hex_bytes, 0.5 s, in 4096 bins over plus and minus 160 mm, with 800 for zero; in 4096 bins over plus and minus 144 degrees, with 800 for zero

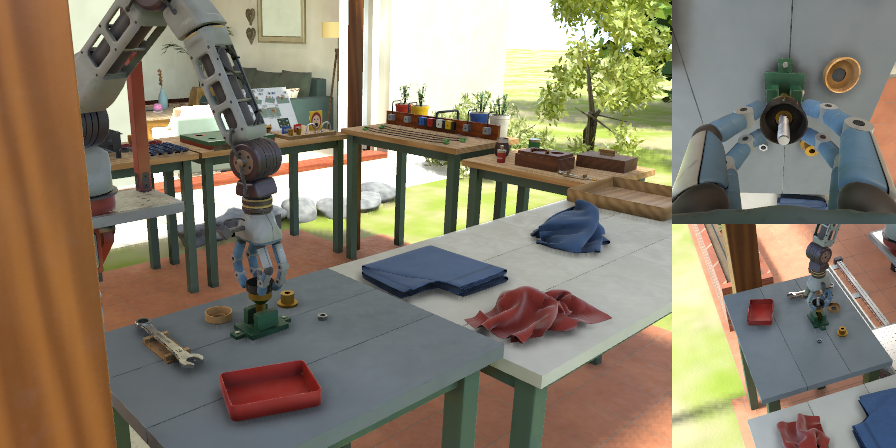R -150 488 1212, 0 100 0, -69 0 72, 39, tips 19 -28 146, 18 27 146, -18 27 146, -18 -27 146. Camera 590, 0 29 96, 100 0 0

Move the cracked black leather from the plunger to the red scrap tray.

89472B4808028008ACCF5800800800800800800800800800800800800
